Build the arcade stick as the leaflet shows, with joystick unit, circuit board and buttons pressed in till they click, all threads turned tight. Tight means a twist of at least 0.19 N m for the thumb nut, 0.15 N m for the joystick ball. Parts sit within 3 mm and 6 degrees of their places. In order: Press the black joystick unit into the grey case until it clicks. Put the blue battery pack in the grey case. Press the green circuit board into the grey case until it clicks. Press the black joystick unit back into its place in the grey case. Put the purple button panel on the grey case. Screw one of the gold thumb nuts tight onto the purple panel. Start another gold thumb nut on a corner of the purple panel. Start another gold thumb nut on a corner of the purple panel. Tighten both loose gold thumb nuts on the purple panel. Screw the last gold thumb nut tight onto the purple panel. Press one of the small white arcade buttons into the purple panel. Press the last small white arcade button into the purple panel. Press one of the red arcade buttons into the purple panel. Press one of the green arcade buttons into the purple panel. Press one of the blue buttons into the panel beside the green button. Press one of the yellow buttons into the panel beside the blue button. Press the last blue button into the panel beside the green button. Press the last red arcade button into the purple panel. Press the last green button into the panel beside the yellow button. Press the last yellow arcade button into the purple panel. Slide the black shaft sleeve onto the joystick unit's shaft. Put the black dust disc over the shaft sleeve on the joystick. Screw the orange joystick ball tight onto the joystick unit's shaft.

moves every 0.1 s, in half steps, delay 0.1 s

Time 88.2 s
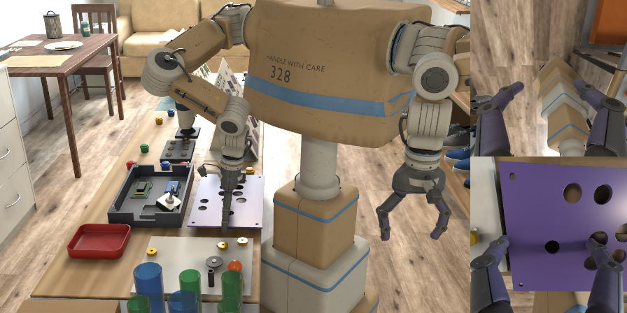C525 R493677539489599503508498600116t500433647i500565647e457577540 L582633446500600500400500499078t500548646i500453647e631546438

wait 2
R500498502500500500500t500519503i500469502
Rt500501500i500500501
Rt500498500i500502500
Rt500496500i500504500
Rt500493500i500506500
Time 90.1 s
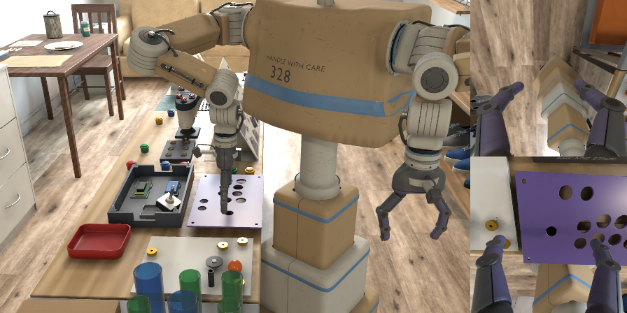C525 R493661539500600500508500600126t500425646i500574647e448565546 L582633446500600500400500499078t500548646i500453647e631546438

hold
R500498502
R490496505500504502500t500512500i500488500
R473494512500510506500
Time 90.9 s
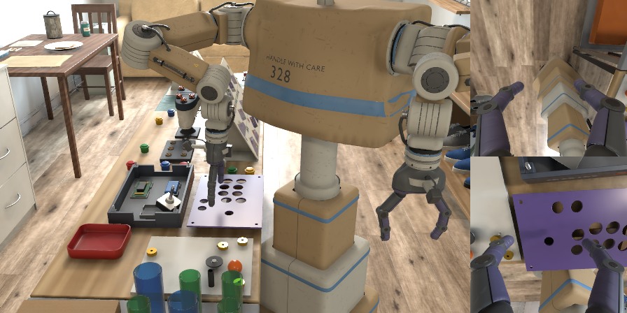C525 R485660542495600501519500598104t500439646i500559647e444562550 L582633446500600500400500499078t500548646i500453647e631546438

R434486524503526512500t500506500i500488500e478474529
R434486526505526512500t500507500i500488500
R434488524505526512500t500508500i500495500
R439488523505526510500t500508500i500495500
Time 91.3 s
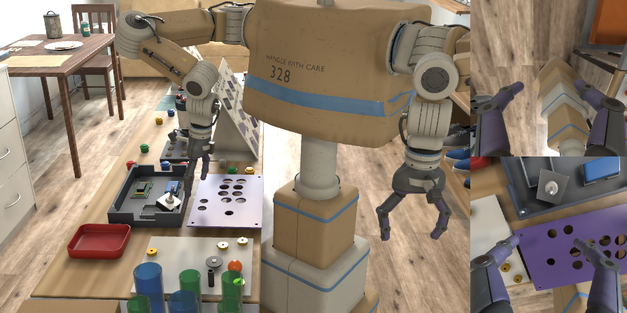C525 R470657548486599507540499592078t500448646i500543647e438557559 L582633446500600500400500499078t500548646i500453647e631546438

R445490521505522510500t500508500
R455492519506518508500t500504500i500499500
R471492512504512506500t500505500i500486499
R488494505i500499500
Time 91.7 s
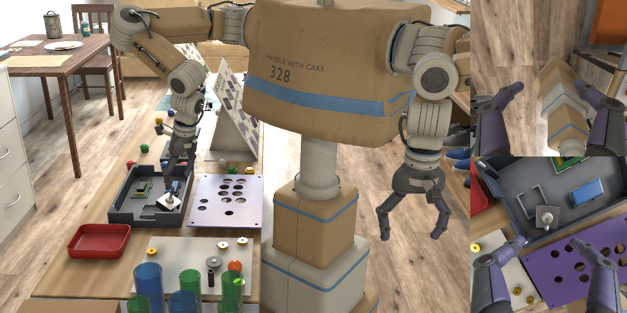C525 R460655551482598512552499585068t500456646i500541647e436555563 L582633446500600500400500499078t500548646i500453647e631546438

R498498504t500511499i500485498
Rt500501500i500505500
hold
Ri500509501
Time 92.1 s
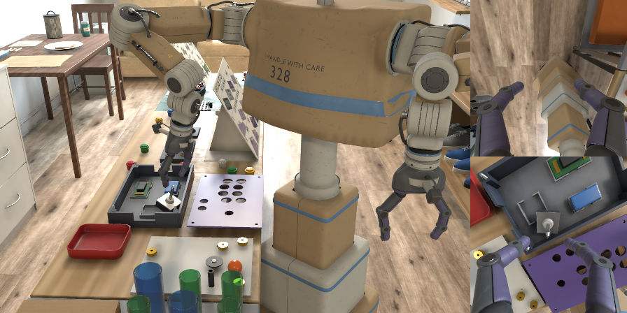C525 R458655552481597513554499584050t500464646i500531646e436555564 L582633446500600500400500499078t500548646i500453647e631546438

hold
R498506504
R494520508
R489534511
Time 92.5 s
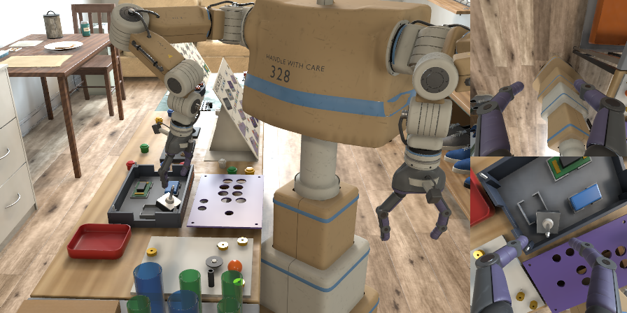C525 R457656552481597513554499584063t500460646i500539647e435556564 L582633446500600500400500499078t500548646i500453647e631546438

R487542513
R487544511
R487544511
R487544511
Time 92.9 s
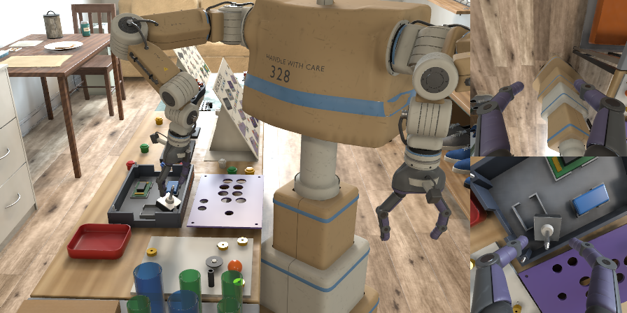C525 R455664554481597513554499584063t500460646i500539647e434562566 L582633446500600500400500499078t500548646i500453647e631546438

R487544511e493540522
R489536511e495540524
R494522508e497524514
R498510504
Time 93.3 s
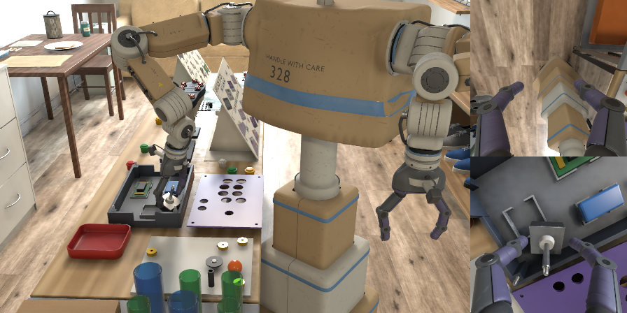C525 R452674555481597514554499584063t500460646i500539647e433570570 L582633446500600500400500499078t500548646i500453647e631546438

hold
hold
Rt500501500i500499500
Rt500505500i500495500
hold
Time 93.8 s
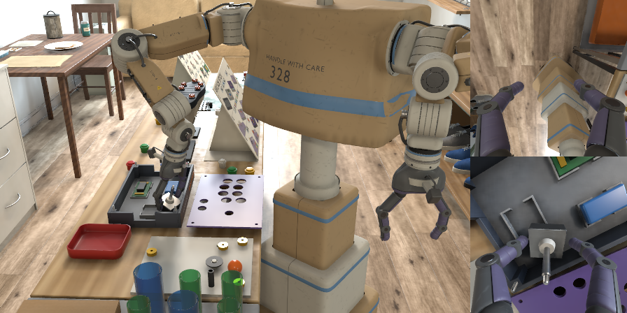C525 R452675556481597513554499584062t500460646i500539647e433572570 L582633446500600500400500499078t500548646i500453647e631546438

Rt500505500i500495500
Rt500499500i500495500
Rt500499500i500495500
Ri500495500
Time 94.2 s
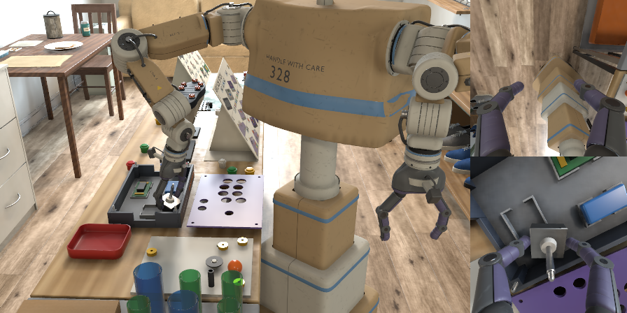C525 R452675556481597513554499584053t500464646i500534647e433571570 L582633446500600500400500499078t500548646i500453647e631546438

Rt500502500i500498500
Rt500516497i500479494
Rt500529492i500462485
Rt500535487i500453476
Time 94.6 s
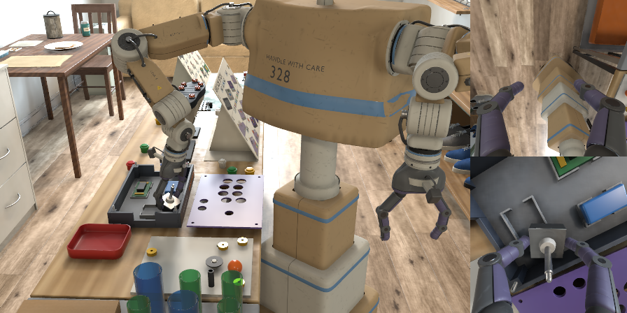C525 R452675556481597513554499584049t500465646i500531646e433572570 L582633446500600500400500499078t500548646i500453647e631546438

R500496504i500454477
R500494504t500535487i500452476
R500486502
R502480502t500534487
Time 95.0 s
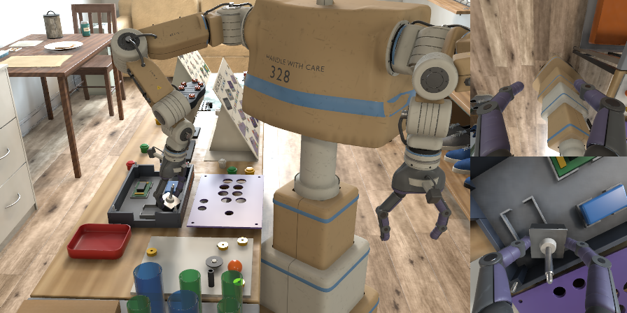C525 R452675556481597513554499584047t500467646i500530646e433571570 L582633446500600500400500499078t500548646i500453647e631546438

R498480500498508498500
R494488500496520496500
R490494499494526494500
R488494499492530494500
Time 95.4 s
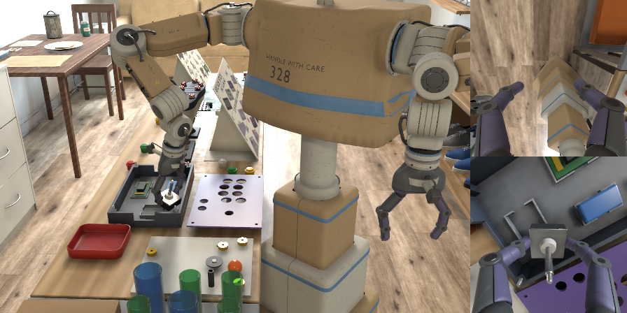C525 R451672556484598513561499579047t500467646i500530646e432569574 L582633446500600500400500499078t500548646i500453647e631546438

R488494499492530494500
R488496499492528494500
R490496499492528494500
R490494499492528494500
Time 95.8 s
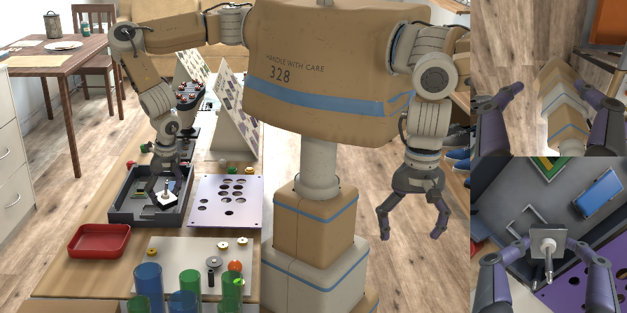C525 R449672555490599511575500566047t500467646i500530646e430568580 L582633446500600500400500499078t500548646i500453647e631546438

R490494499492528496500
R488494499492528496500
R490496499492528496500
R490496499492528496500
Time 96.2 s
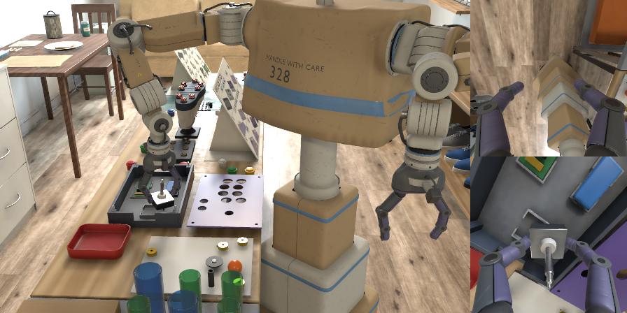C525 R447671554496600507587500550047t500467646i500530646e429568586 L582633446500600500400500499078t500548646i500453647e631546438

R490496501490530497500
R490494499490530497500
R490494501490528497500
R490494499490528497500e499494524
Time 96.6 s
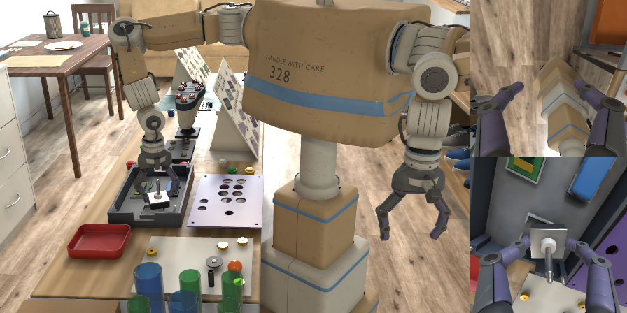C525 R444671554500600501595500530047t500467646i500530646e428568593 L582633446500600500400500499078t500548646i500453647e631546438

R490496499490528497500
R490496499492528500500
R490494499492530500500
R492494500490528499500
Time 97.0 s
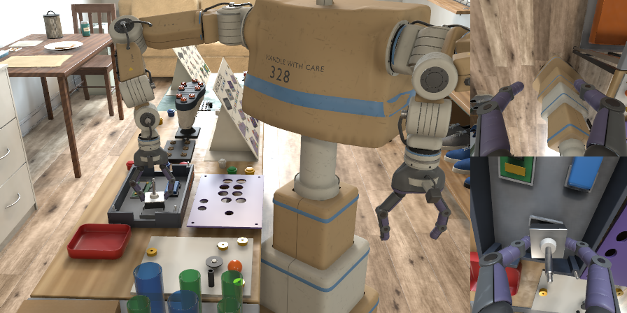C525 R442670553501600495600500510047t500467646i500530646e428568598 L582633446500600500400500499078t500548646i500453647e631546438

R494496502492522500500
hold
hold
hold
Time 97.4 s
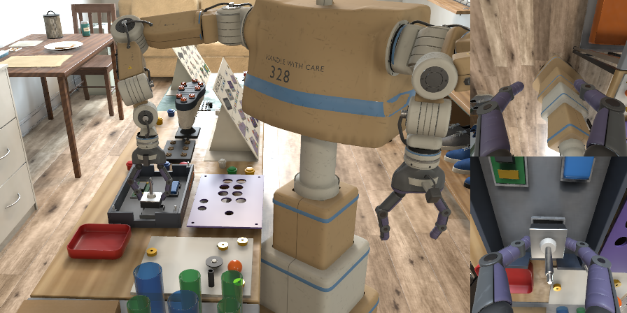C525 R440670553500599490600500495047t500467646i500530646e428568602 L582633446500600500400500499078t500548646i500453647e631546438

hold
hold
R502496500
hold
R502496500
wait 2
R500508500493500490500
R498518500487502481500
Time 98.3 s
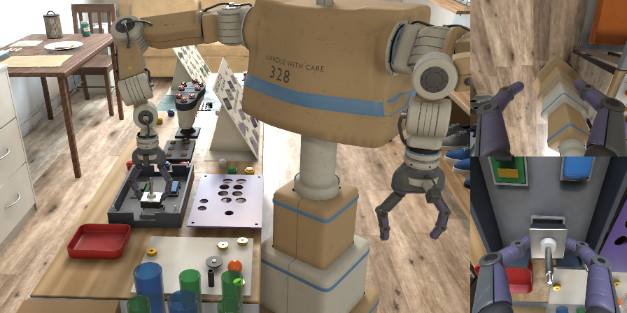C525 R441670553500599490600500495047t500467646i500530646e428568602 L582633446500600500400500499078t500548646i500453647e631546438

R496518504489502485500
R498510504494500496500
R502506502
R502502502
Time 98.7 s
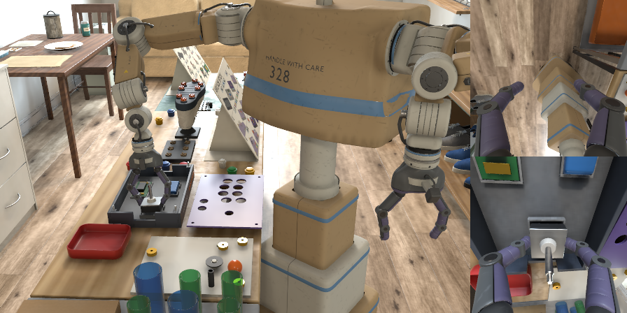C525 R440674552509598483599490495047t500467646i500530646e429570607 L582633447500600500400500499078t500548646i500453647e631546438

R500500504
R498498506
hold
R500498504
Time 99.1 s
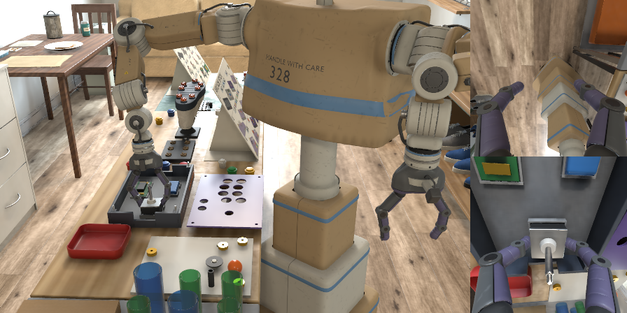C525 R440675553508598483599491495047t500467646i500530646e429571607 L582633446500600500400500499078t500548646i500453647e631546438

R500500502502500502500
R502500500506500506500
R504500498508500506500
R504502498508500506500
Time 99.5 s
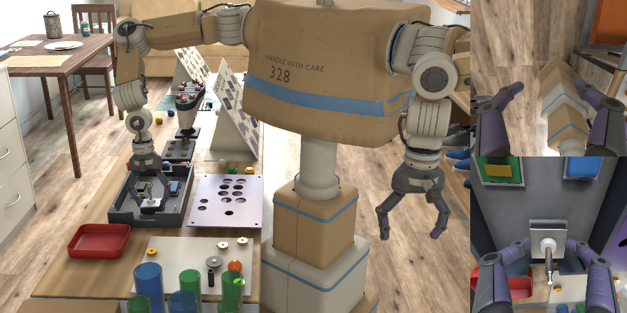C525 R440675553507599485600492495047t500467646i500531646e429571606 L582633446500600500400500499078t500548646i500453647e631546438

R504504498506500504500
R504506498504500504500
hold
hold
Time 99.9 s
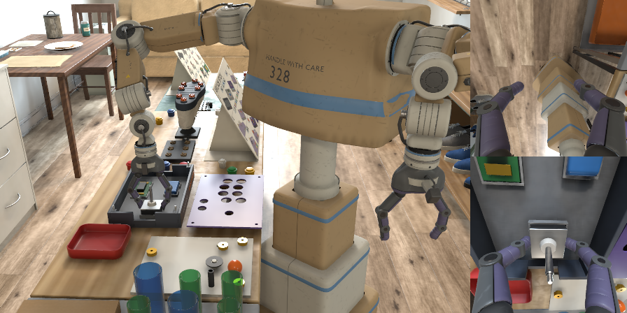C525 R440677552503599489600496495047t500467646i500530646e428572601 L582633446500600500400500499078t500548646i500453647e631546438

hold
R502502500
R502510500
R502518502
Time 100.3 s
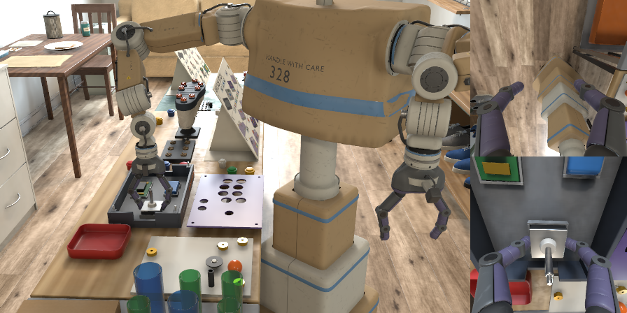C525 R440677552503599490600497494047t500467645i500531646e428572601 L582633446500600500400500499078t500548646i500453647e631546438

R502526502
R502524502502500500500
R502520502
R502506502i500453478
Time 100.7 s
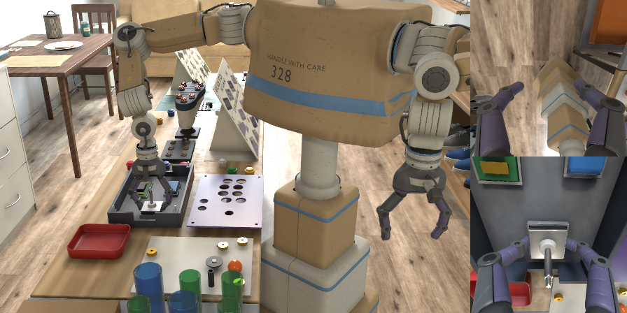C525 R440678552502599490600497494047t500467645i500530645e428573600 L583633446500600500400500499078t500548646i500453647e631546438

R502494502
R502492502
R502490502
hold
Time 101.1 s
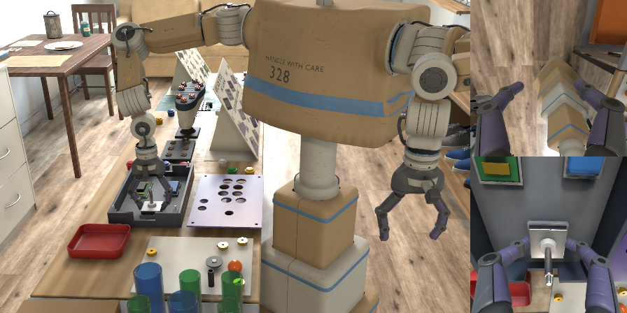C525 R440677552503599490600497494047t500467645i500530646e428572600 L582633446500600500400500499078t500548646i500453647e631546438

hold
hold
R502496500
R502500500
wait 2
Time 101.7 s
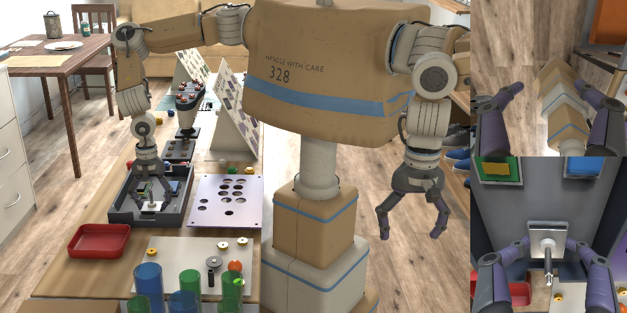C525 R440678552503599490600497494047t500467645i500530646e428573600 L582633446500600500400500499078t500548646i500453647e631546438

hold
Rt500518496i500474492
Rt500499500i500499500
Rt500498500i500502500
Rt500496500i500504500
R500500502t500497500i500504500
hold
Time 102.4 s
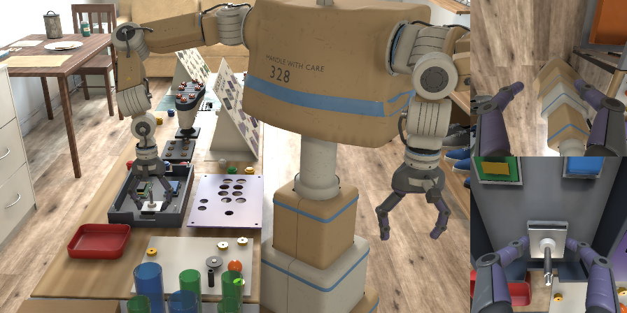C525 R440678552503599490600497494054t500463645i500533646e428573600 L582633446500600500400500499078t500548646i500453647e631546438

Rt500500501i500504500
hold
R502490502
R502478502
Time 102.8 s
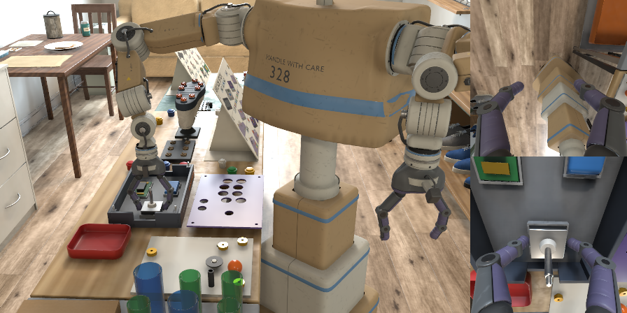C525 R440678552503599490600497494059t500462646i500537646e428573600 L582633446500600500400500499078t500548646i500453647e631546438

R500470502e498482502
R502468500t500499500e498480500
R502474502i500501501e498484502
R502486502
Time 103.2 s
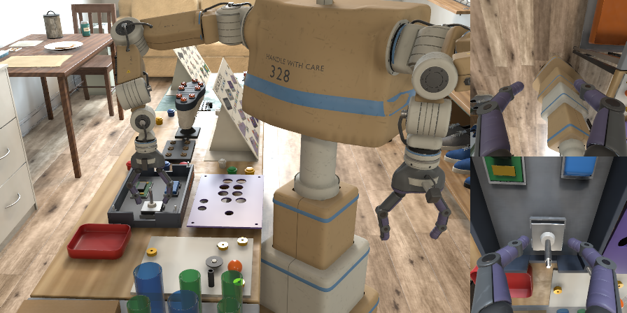C525 R440672552502599490600497494059t500462646i500537646e428570601 L582633446500600500400500499078t500548646i500453647e631546438

hold
hold
hold
R502514502
R502528502
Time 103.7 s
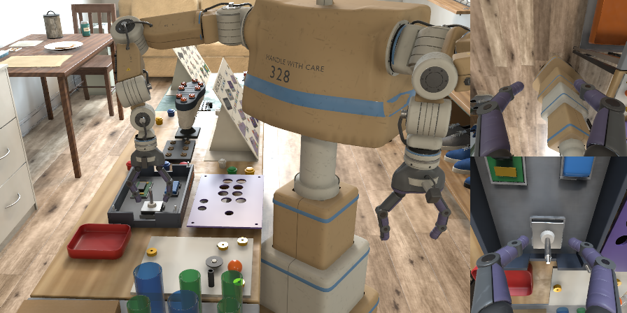C525 R440671552503599490600497494061t500461646i500538647e428569602 L582633446500600500400500499078t500548646i500453647e631546438

R500526502
R500516502
hold
R502500502
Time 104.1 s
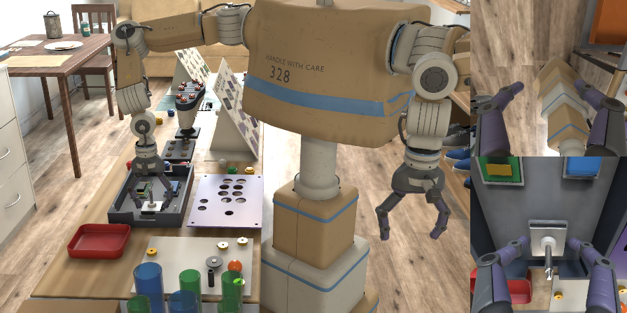C525 R440677552503600490600497494061t500461646i500538647e428572600 L582633446500600500400500499078t500548646i500453647e631546438

hold
hold
Rt500505500i500495500
hold
Rt500505500i500495500
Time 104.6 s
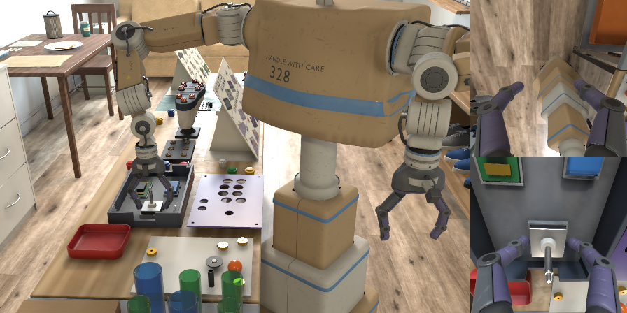C525 R440677552503599490600497494055t500464646i500535647e428572600 L582633446500600500400500499078t500548646i500453647e631546438

Rt500501500i500495500
Ri500494500
Rt500502499i500499499
Rt500515497i500481495
Rt500528491i500464486
Rt500536486i500453477
hold
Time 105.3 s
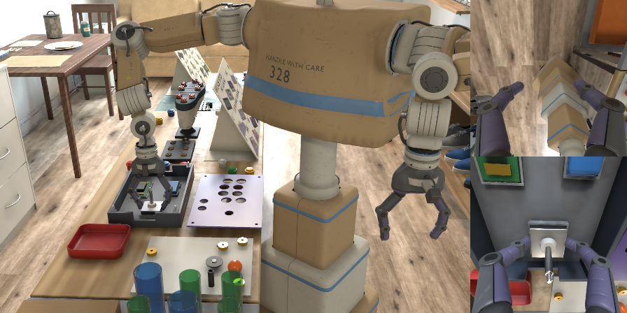C525 R440677553502599490600497494047t500467646i500531646e428572600 L582633446500600500400500499078t500548646i500453647e631546438

Ri500453477
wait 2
R502500500
R502506502
R502516502
R502524502
R502524502
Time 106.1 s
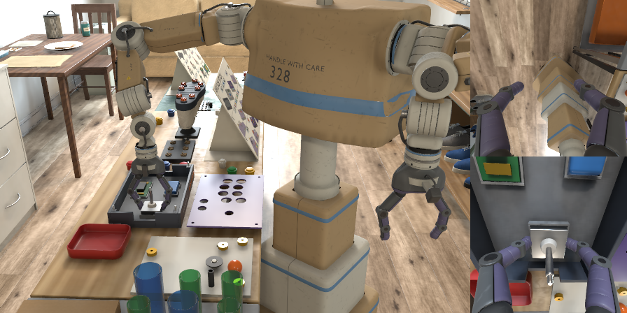C525 R440678552502599490600497494047t500468645i500531646e428572600 L582633446500600500400500499078t500548646i500453647e631546438

R502520502500500498500
R502506502
R502494502
R502490502
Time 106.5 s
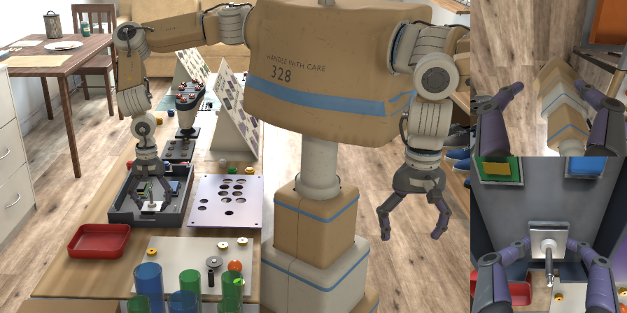C525 R440678552502599490600497494047t500468644i500531645e428572600 L582633446500600500400500499078t500548646i500453647e631546438

R502490502
hold
hold
hold
